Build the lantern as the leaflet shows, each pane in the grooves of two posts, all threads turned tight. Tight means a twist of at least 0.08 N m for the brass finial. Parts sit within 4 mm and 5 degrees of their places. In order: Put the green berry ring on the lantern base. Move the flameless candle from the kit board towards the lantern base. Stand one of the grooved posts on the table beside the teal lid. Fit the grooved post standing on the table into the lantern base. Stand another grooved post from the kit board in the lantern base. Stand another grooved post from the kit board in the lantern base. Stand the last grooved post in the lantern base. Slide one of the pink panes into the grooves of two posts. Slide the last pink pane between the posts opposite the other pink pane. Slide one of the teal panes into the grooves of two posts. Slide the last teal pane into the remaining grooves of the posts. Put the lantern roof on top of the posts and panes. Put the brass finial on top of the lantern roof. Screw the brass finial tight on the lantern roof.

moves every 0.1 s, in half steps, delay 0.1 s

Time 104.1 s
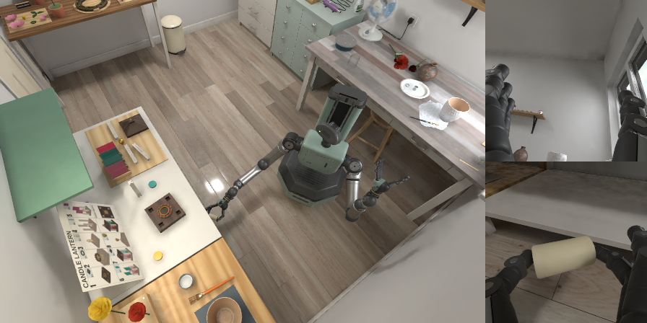C558 R453985433439531427421487560069t500453645i523578645m500539647r477578645e551965541 L707797434527412539565487425126t500576645i523426647m500426647r477426647e702936422

R502470501e501470498 L502470501e501472503
R502462501e500464500 L502464501e499466502
R500456500e498460499 L501458503e500460500
R500452500e498458499 L502454501e499456497
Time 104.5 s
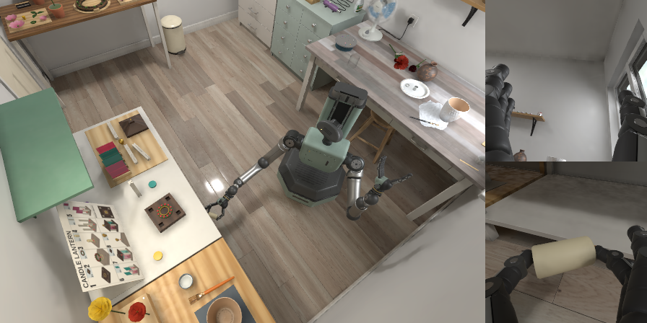C558 R453978433439531427421487560069t500453645i523578645m500539647r477578645e551957541 L707790434527412539565487425126t500576645i523426647m500426647r477426647e702928422

R500446500e498458499 L502448501e498452496
R500450500e500458500 L502452501e498454496
R500456500e500458500 L502458501e500460500
R502456501e500458500 L502458501e500460500
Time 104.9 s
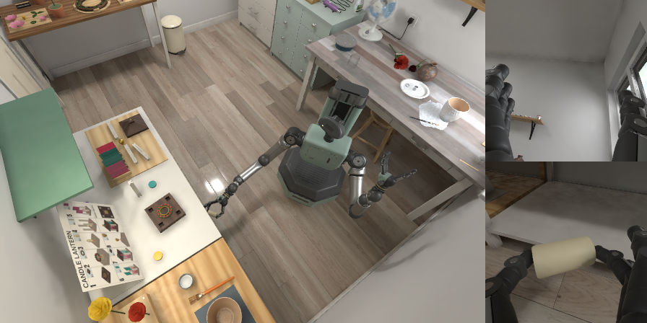C558 R453967433439531427421487560069t500453645i523578645m500539647r477578645e551948541 L707779433527412539565487425126t500576645i523426647m500426647r477426647e701918422

R502456501e501460498 L502458501e500460500
R500456500e501460498 L501458503e500460500
R500460500e499458497 L502460501e499462502
R500458500e498458499 L503458502e499460502
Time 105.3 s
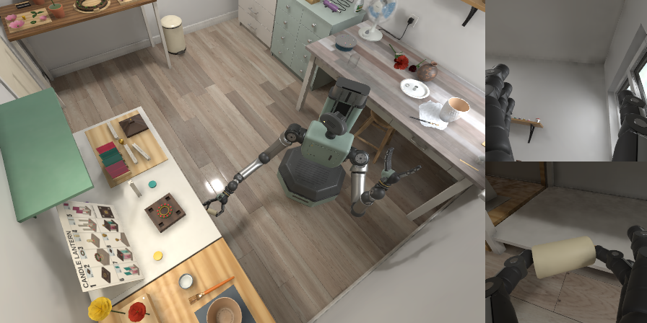C558 R453958433439531427421487560069t500453645i523578645m500539647r477578645e551939541 L707770433527412539565487425126t500576645i523426647m500426647r477426647e701909422

R502458501e500460500 L503462502e501462503
R501456503e500460500 L501458503e500460500
R499458502e501460498 L502458501e500460500
R500458500e499458497 L502458501e499460502
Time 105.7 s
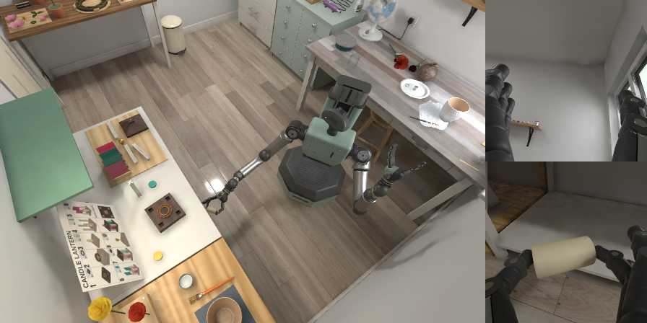C558 R453950433439531427421487560069t500453645i523578645m500539647r477578645e551930541 L707761434527412539565487425126t500576645i523426647m500426647r477426647e701900422

R503456499e498458499 L502458501e499460502
R502456501e498458499 L502458501e500460500
R500456500e499458497 L502460501e502462501
R500458500e499458497 L502462501e501462503
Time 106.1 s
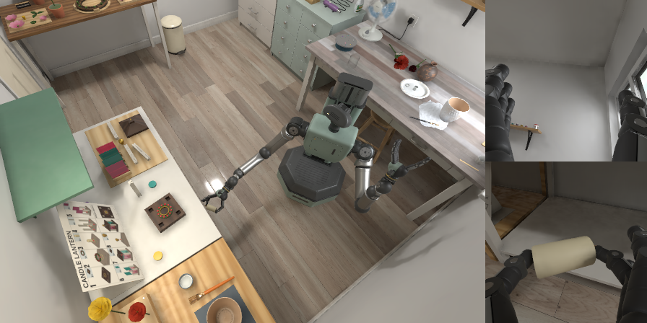C558 R453941433439531427421487560069t500453645i523578645m500539647r477578645e551921541 L707752433527412539565487425126t500576645i523426647m500426647r477426647e701891422

R500456500e499458497 L502458504e499460502
R502456501e501458498 L502456504e498458499
R502456501e501458498 L502458501e499460502
R502454501e498456499 L502456501e500458500
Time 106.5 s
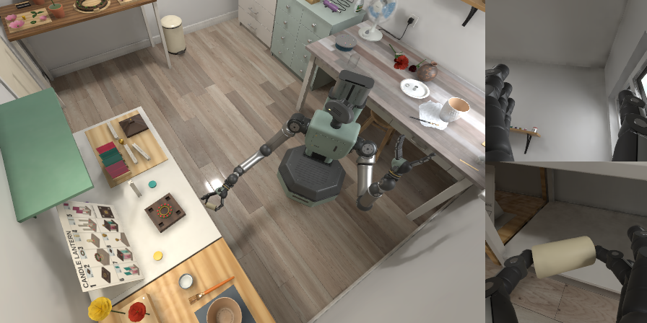C558 R454932433439531427421487560069t500453645i523578645m500539647r477578645e551912541 L707743434527412539565487425126t500576645i523426647m500426647r477426647e701882422

R499456502e498458499 L503458502e500460500
R499454502e498458499 L503456502e500458500
R502456501e499458497 L502460501e499462502
R502454501e499456497 L502456501e499458502
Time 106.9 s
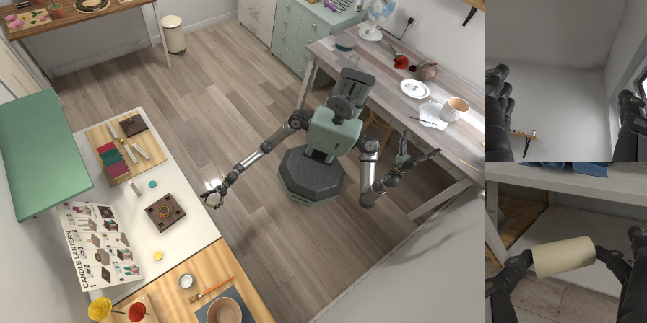C558 R453922433439531427421487560069t500453645i523578645m500539647r477578645e551903541 L707734433527412539565487425126t500576645i523426647m500426647r477426647e701873422

R502456501e499458497 L502456501e500458500
R500454500e499458497 L502456501e500458500
R500454500e499458497 L502456501e500458500
R502456501e498458499 L502458504e499460502
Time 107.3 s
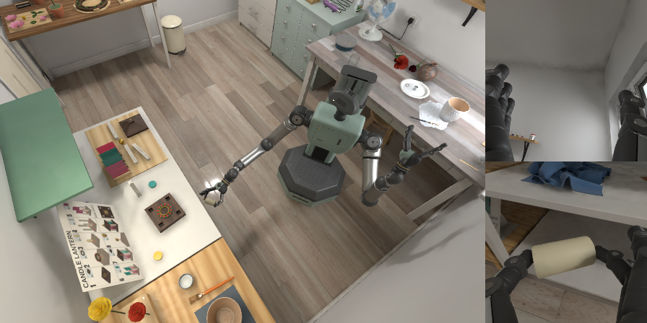C558 R453913433439531427421487560069t500453645i523578645m500539647r477578645e551894541 L707725433527412539565487425126t500576645i523426647m500426647r477426647e701864422

R502458501e498458499 L502460504e499462502
R502458501e499458497 L503462502e501464503
R500456500e499458497 L502458501e500460500
R500454500e499458497 L502456501e500458500
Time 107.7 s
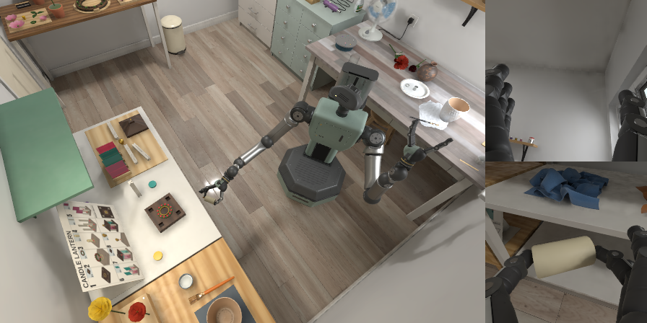C558 R453903433439531427421487560069t500453645i523578645m500539647r477578645e551885541 L707715433527412539565487425126t500576645i523426647m500426647r477426647e702855422

R502454501e499458497 L502456501e500458500
R502458501e499460497 L503462502e499462502
R502460501e499460497 L502462501e499464502
R500460500e499458497 L502462501e499462502
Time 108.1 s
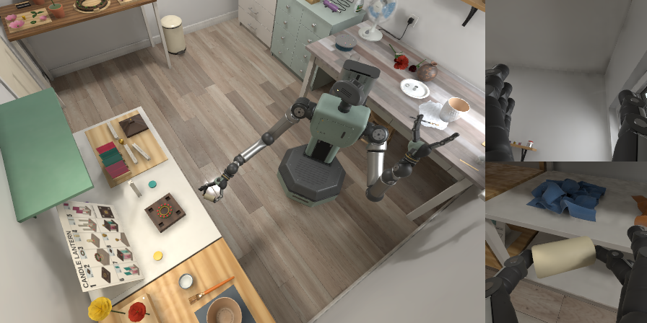C558 R453895433439531427421487560069t500453645i523578645m500539647r477578645e551876541 L707707433527412539565487425126t500576645i523426647m500426647r477426647e701846422

R502462501e499458497 L503464502e500464504
R501468503e499460497 L502470504e500470507
R502476501e499470497 L501476503e501478505
R500480500e499480497 L502482501e499484502
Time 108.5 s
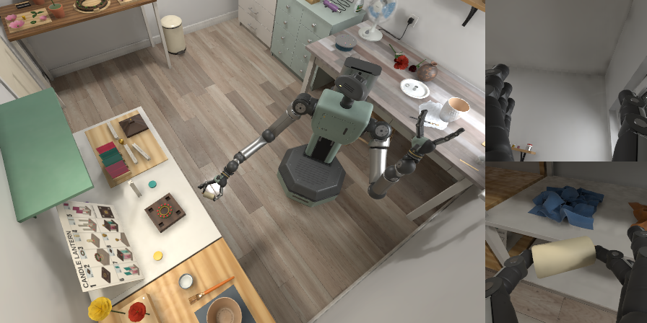C558 R453889433439531427421487560069t500453645i523578645m500539647r477578645e552868541 L707701434527412539565487425126t500576645i523426647m500426647r477426647e702839423

Re499492497 L503490502e498492499
R502492501
R502494501
hold
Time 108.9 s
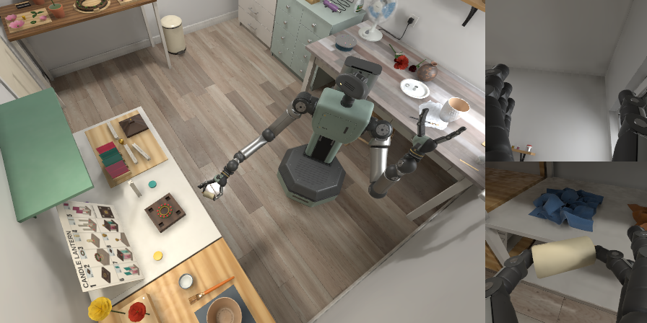C558 R453888433439531427421487560069t500453645i523578645m500539647r477578645e552867541 L707700434527412539565487425126t500576645i523426647m500426647r477426647e702838423

L502498501
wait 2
R502492501 L503494502
R502484501e499486497 L503486502e500488500
R502478501e499476497 L502480501e501480503
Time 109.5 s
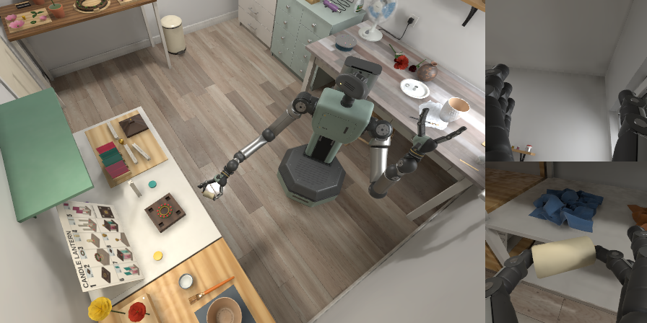C558 R453887433439531427421487560069t500453645i523578645m500539647r477578645e552866541 L707698433527412539565487425126t500576645i523426647m500426647r477426647e702837422

R502472501e499472497 L502476504e501476503
R502468501e499470497 L502470504e499472502
R500460500e499462497 L502462501e498464499
R500454500e499458497 L503456502e498458499
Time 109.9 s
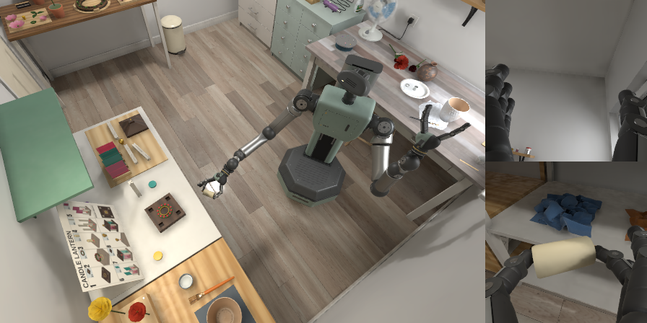C558 R453880433439531427421487560069t500453645i523578645m500539647r477578645e552859541 L707692433527412539565487425126t500576645i523426647m500426647r477426647e702830423

R501450503e498458499 L503452502e498454496
R502446501e498458499 L503448502e498450496
R502450501e498456499 L502450501e499454497
R502454501e499458497 L502456501e500458500
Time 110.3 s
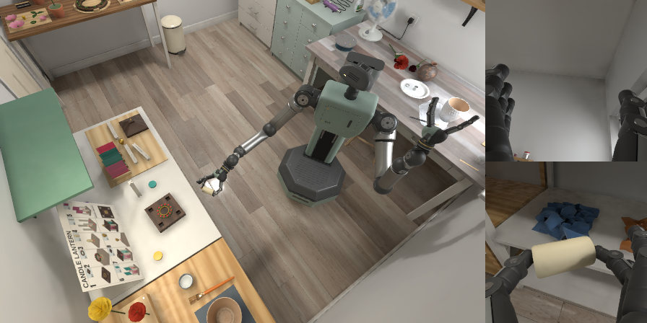C558 R453869433439531427421487560069t500453645i523578645m500539647r477578645e551850541 L707681433527412539565487425126t500576645i523426647m500426647r477426647e701820422

R501456503e499458497 L502458501e499460502
R502456501e499458497 L502458504e499460502
R502458501e499458497 L502458504e499460502
R502456501e499458497 L503458502e500460500
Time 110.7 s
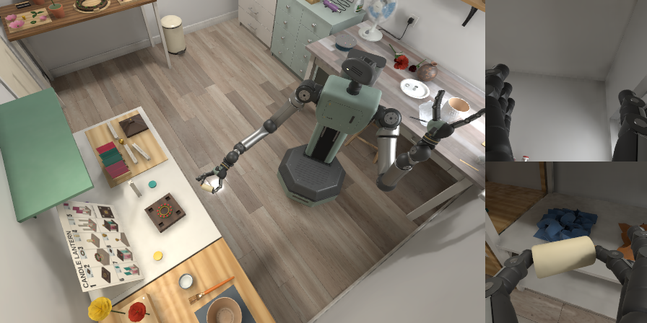C558 R453860433439531427421487560069t500453645i523578645m500539647r477578645e551841541 L707672434527412539565487425126t500576645i523426647m500426647r477426647e701811422

R502454501e499458497 L502456501e500458500
R502458501e499458497 L503460502e499460502
R502456501e499456497 L503458502e499460502
R502456501e499456497 L503458502e499460502
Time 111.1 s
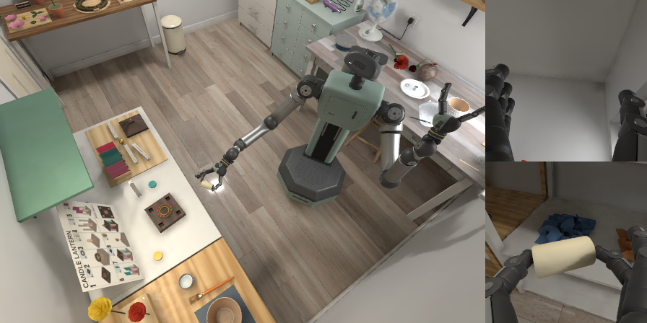C558 R453850433439531427421487560069t500453645i523578645m500539647r477578645e551832541 L707662433527412539565487425126t500576645i523426647m500426647r477426647e701802422

R502454501e498456496 L502456501e500458500
R502456501e498456496 L502458501e499458502
R502454501e498456496 L502456504e498458499
R501454503e499458497 L502456504e498458499
